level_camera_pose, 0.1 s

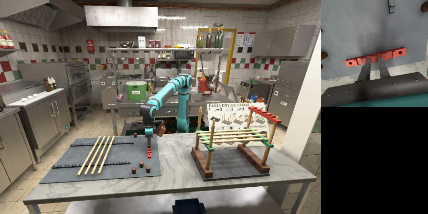R -73 539 803, 0 100 0, -8 0 100, 22. Base. Camera 589, 0 34 94, 100 0 0
R482635451500600500492500600022 B500500500

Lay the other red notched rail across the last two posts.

R482639451499600500492500600022
